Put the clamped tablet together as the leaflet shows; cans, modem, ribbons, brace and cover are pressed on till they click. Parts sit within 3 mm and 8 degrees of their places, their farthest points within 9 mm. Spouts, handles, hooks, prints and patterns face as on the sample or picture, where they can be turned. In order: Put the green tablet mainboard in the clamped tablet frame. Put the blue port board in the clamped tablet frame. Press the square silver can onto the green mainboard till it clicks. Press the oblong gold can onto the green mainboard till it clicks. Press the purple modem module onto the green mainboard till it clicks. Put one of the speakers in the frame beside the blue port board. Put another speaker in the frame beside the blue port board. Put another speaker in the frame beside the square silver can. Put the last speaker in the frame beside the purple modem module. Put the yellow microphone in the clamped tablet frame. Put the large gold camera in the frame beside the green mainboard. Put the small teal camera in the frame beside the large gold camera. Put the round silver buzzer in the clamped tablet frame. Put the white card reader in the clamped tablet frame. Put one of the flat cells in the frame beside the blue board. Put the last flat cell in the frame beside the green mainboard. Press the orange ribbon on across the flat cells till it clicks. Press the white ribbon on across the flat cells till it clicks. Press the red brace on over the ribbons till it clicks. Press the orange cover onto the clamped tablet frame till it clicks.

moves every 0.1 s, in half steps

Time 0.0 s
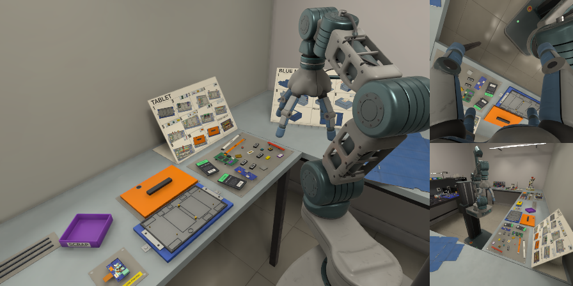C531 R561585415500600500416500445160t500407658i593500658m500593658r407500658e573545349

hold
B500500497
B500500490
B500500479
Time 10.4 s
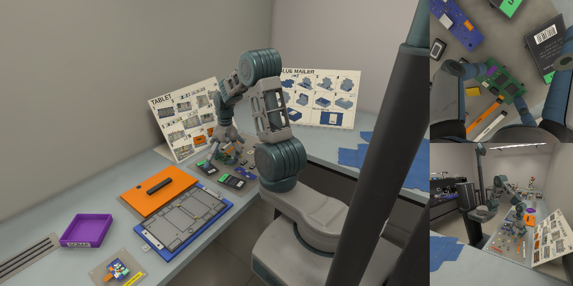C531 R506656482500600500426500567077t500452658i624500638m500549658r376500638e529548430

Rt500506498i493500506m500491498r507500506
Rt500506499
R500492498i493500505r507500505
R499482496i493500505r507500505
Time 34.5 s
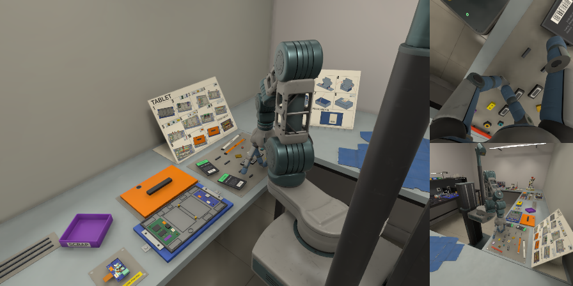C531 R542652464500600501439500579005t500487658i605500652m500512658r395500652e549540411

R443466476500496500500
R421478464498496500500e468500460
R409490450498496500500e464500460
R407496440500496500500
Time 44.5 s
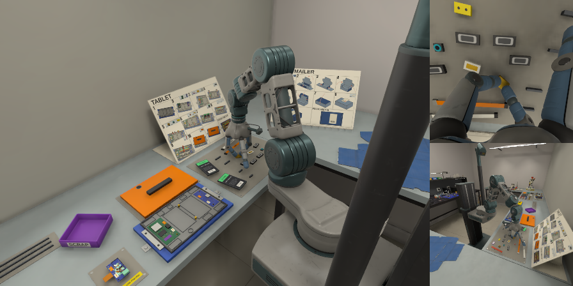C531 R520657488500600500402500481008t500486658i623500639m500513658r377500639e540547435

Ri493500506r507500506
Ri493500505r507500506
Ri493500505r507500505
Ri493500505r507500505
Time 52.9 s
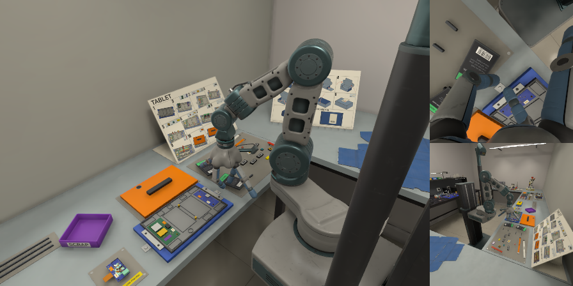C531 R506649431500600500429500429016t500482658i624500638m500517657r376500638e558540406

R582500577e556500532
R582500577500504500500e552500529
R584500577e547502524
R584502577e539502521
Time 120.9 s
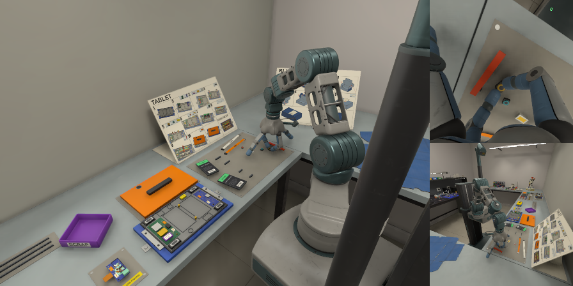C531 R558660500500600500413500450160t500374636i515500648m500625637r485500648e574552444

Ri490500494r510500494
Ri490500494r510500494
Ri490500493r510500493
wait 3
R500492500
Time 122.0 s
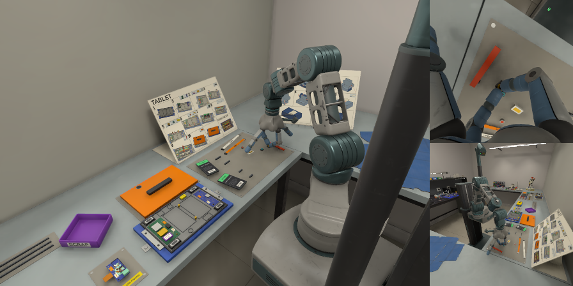C531 R555654497500600500413500450160t500374636i511500646m500625637r489500646e574549439

R435478442500494500500
R422488432498494500500
R419496430498494500500
R419500428498494500500
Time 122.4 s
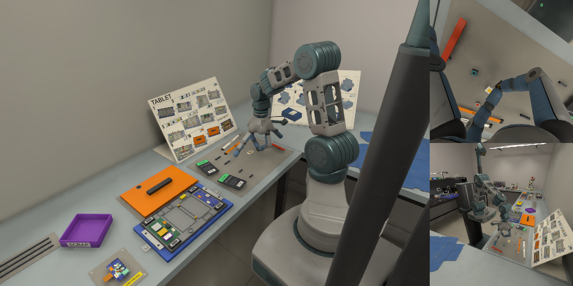C531 R540651484500600500416500446160t500374636i511500646m500625637r489500646e569545431

R419500428500494500500
R417500427500494500500
R417500427498494502500
R419500428498492502500
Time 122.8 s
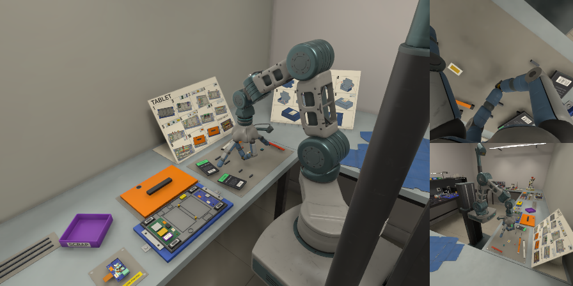C531 R522651469500600500418500443160t500374636i511500646m500625637r489500646e562543425

R419500428e470500483
R417500427500494500500
R419500428500494500500
R417500427498492500500
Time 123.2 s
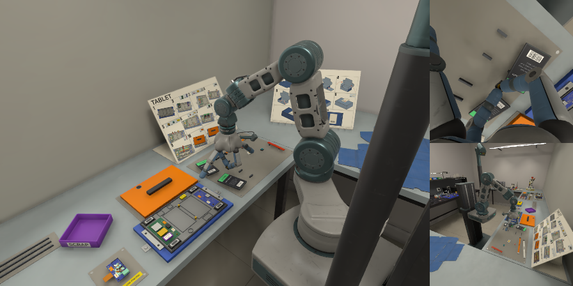C531 R507651455500600501420501440160t500374636i511500646m500625637r489500646e554543421

R419500426498492502500
R419500428500494502500
R419498428500494500500
R417500427500494500500
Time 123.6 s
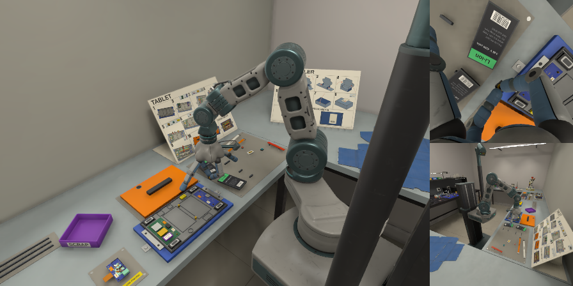C531 R490651440500600500423500436160t500374636i511500646m500625637r489500646e543544418

R417500427500494500500
R419500428500494502500
R419500428498494502500
R419500428498494502500
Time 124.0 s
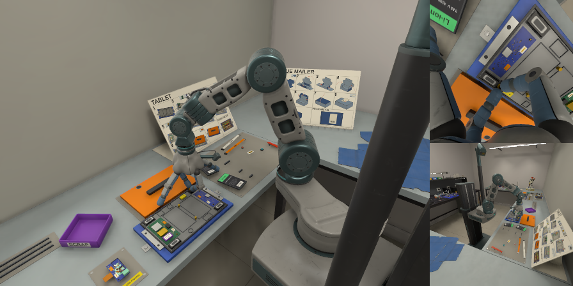C531 R470651422500600500426500432160t500374636i511500646m500625637r489500646e530546413

R419500430500494500500
R422502432500492500500
R429504437500492502500
R443508450500494502500
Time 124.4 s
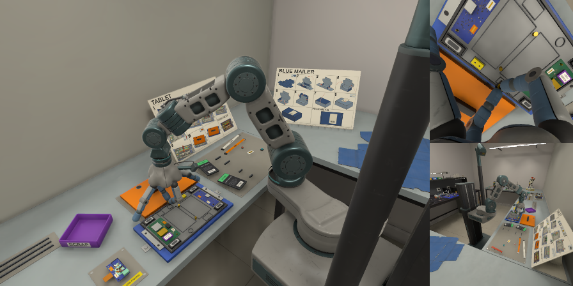C531 R454651408501600500430500429160t500374636i511500646m500625637r489500646e516549407

R458512461500494502500
R475516480
R491516492
R500510500500498500500
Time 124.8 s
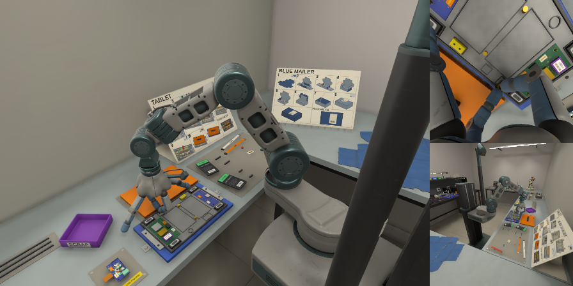C531 R448654403500600500432500427160t500374636i511500646m500625637r489500646e510552404

R502502500500498500500
hold
hold
R500504500
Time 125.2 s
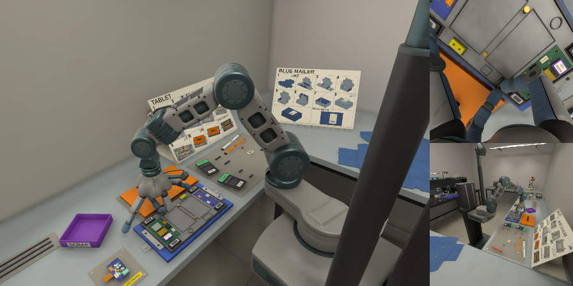C531 R448654403500600500432500426160t500374636i511500646m500625637r489500646e510552404

R500508500i495500496r505500496
R500508500
R500506500
R500504500
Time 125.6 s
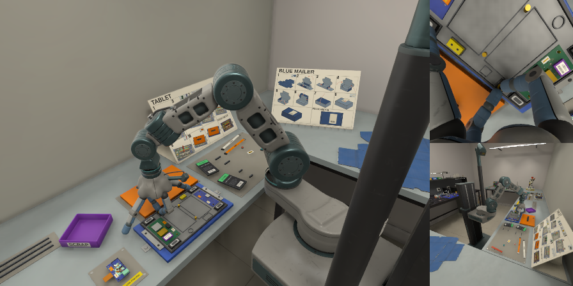C531 R448656403500600500432500426160t500374636i511500645m500625637r489500645e509552404

hold
hold
Ri501500500r499500500
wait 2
Ri501500500r499500500
Ri501500500r499500500
Ri503500502r497500502
hold
Ri503500502r497500502
Ri503500502r497500502
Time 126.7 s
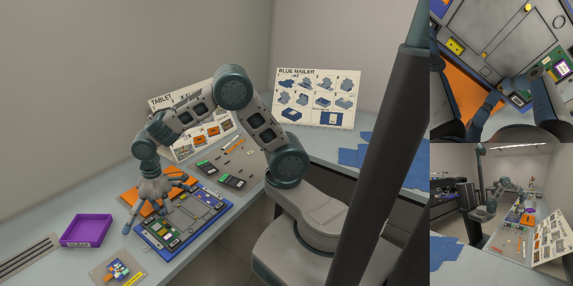C531 R448656403500600500432500426160t500374636i515500647m500625637r485500647e509552404

hold
Ri503500502r497500502
Ri503500502
Ri505500502r495500502
Ri505500502r495500502
Ri505500502r495500502
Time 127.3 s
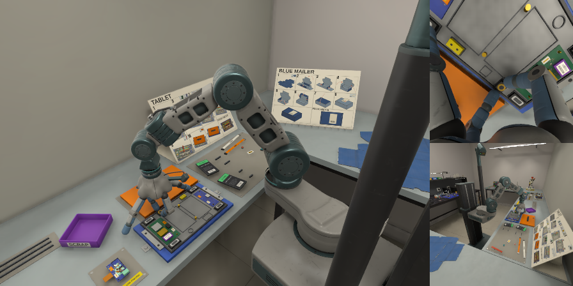C531 R448656403500600500432500426160t500374636i519500649m500625637r482500649e509552404

Ri505500502r495500502
Ri505500502r495500502
Ri505500502r495500502
Ri505500502r495500502
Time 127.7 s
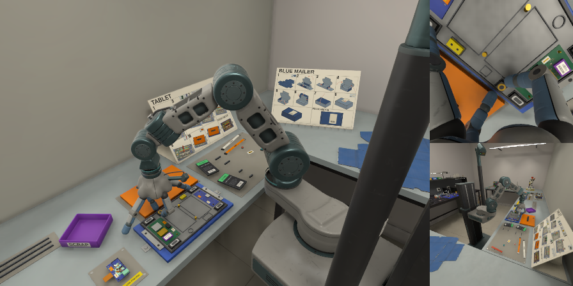C531 R448656403500600500432500426160t500374636i521500650m500625637r475500652e509552404

R500500500i507500503r492500503
R500492500i507500503r492500503
R504482503i507500503r492500502
R516474515500504500500i508500503r492500502
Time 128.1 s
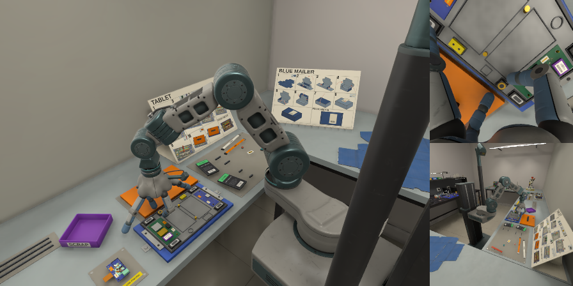C531 R448654403500600500432500426160t500374636i527500652m500625637r467500655e510551404

R533472532500510500500i508500503r492500502
R554480552500520500500i508500502r492500502
R568488566500528500500i508500502r492500501
R577494576500532500500i508500502r493500501
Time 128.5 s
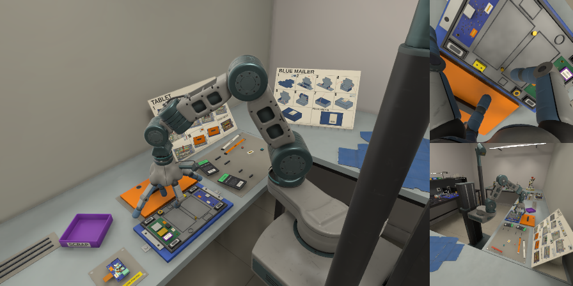C531 R456650411500600500425500434160t500374636i535500655m500625637r458500657e520547408

R578498578500532500500i508500502r493500501e567488536
R580500578500530498500i508500501r493500500
R582500579500530498500i508500501
R580500578500532500500i507500501
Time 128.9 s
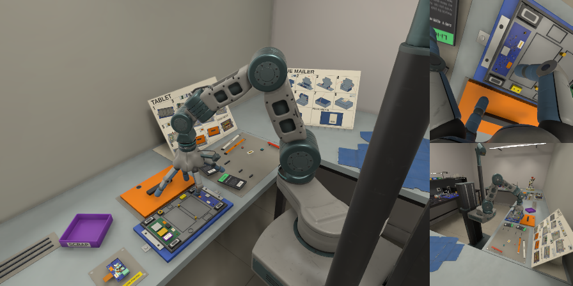C531 R475650429500600500411500455160t500374636i545500657m500625637r449500657e534545415

R580500578500532500500i506500500r499500500
R580500578500530498500i504500500
R579500576500530498500
R578500578500532500500
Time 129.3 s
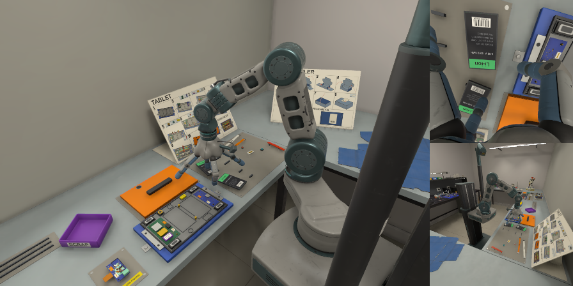C531 R492650446500600500403500477160t500374636i551500657m500625637r448500657e546543420

R582500579500532500500
R580500578500530500500
R578498578500530498500
R580498578500532498500
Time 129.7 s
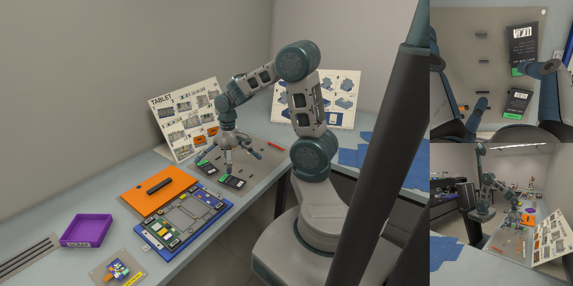C531 R509650462500600500400500499160t500374636i551500657m500625637r448500657e554543424

R580500578500532500500
R580502576502532500500
R580500578502530498500
R580500578500530498500
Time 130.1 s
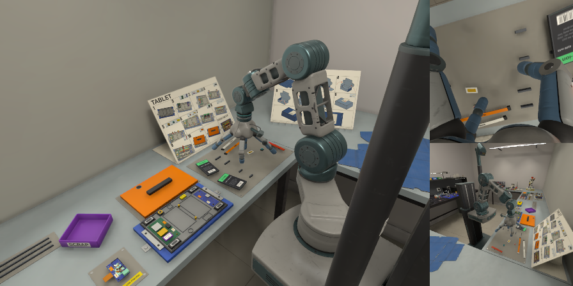C531 R526650479500600500403500522160t500374636i551500657m500625637r448500657e561544430

R580500578500532500500e532516538
R575502573502532500500
R570506566502532500500
R554512554500530498500
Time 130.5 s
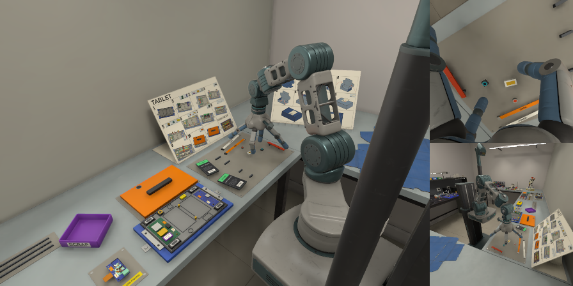C531 R542650494500600500410500544160t500374636i551500657m500625637r448500657e567547438

R542518541500530498500
R522518524502524500500
R509516510502516500500
hold
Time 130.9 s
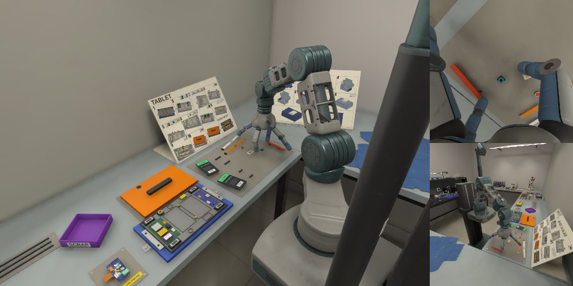C531 R548654500500600500419500559160t500374636i551500657m500625637r448500657e568550442

R500504500
hold
hold
Ri495500500r506500500
Ri497500501r503500501
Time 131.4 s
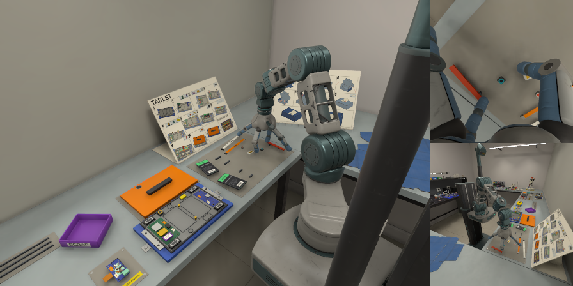C531 R548654500500600500420500560160t500374636i549500657m500625637r451500657e568550443

Ri493500500r505500500
Ri492500499r508500499
Ri492500499r508500499
Ri492500498r508500498
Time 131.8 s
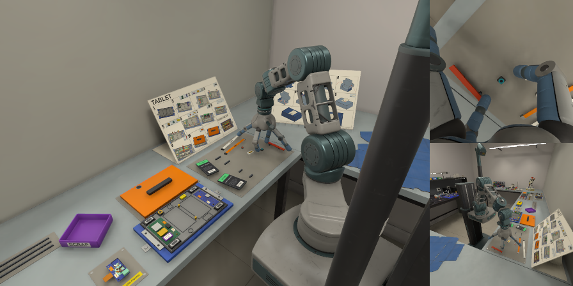C531 R548654500500600500420500560160t500374636i541500657m500625637r458500657e568550443

Ri492500498r508500498
Ri492500498r508500498
Ri492500498r508500498
Ri492500498r508500498
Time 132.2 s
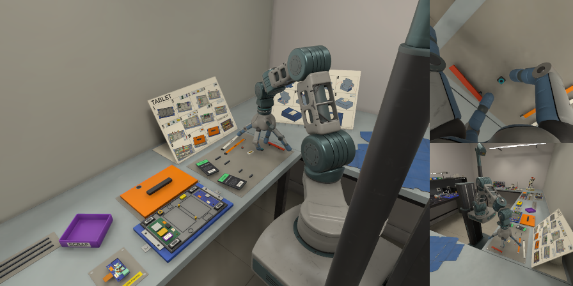C531 R548654500500600500420500560160t500374636i532500655m500625637r468500655e568550443

Ri492500497r508500497
Ri493500497r508500497
R500502500i494500497r506500497
R500516500i494500497r506500497
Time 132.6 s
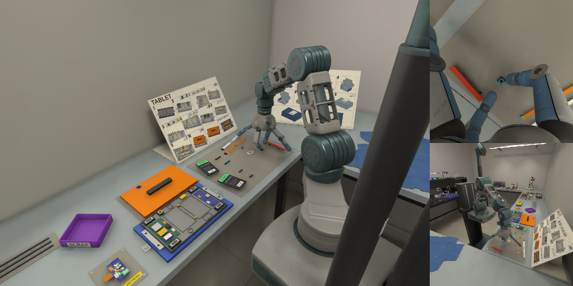C531 R548655500500600500420500560160t500374636i523500651m500625637r476500651e568550443

R500528498i494500497r506500497
R500530500i494500497r506500497
R500522500i494500497r506500497
R500512500i494500497r506500497
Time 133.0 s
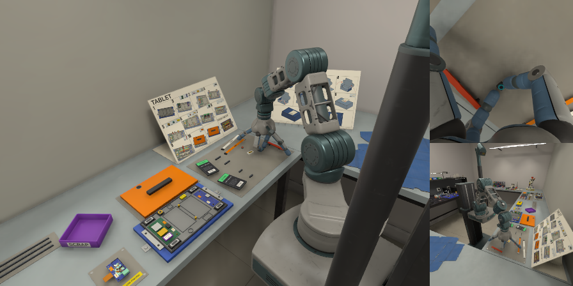C531 R548660500500600500420500560160t500374636i516500648m500625637r483500648e567552445

Ri494500497r506500497
Ri494500497r506500497
Ri494500496r506500496
Ri491500493r509500494
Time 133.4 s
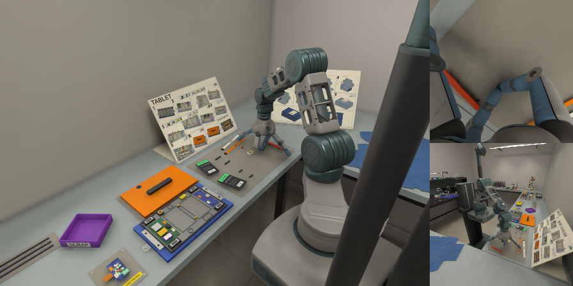C531 R548660500500600500420500560160t500374636i510500644m500625637r490500644e567552445

Ri491500493r509500493
Ri491500493r509500493
hold
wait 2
R500490500
